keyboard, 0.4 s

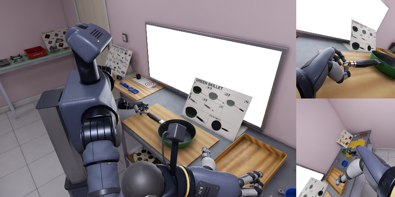R 156 379 316, 50 38 78, 80 12 -58, 96, tips 15 -12 123, 21 106 124, 4 106 125, -13 107 122, -28 104 102. L -78 892 1249, 66 49 -57, -74 27 -62, 5, tips 18 -33 106, 18 -61 107, 6 -44 69, -10 -40 62, -22 -39 57. Camera 949, -4 53 85, 100 7 0

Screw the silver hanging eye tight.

L> a12 r4 w6 k43 q4 j21 z5 thumb 0 -1 -1 middle 0 0 5
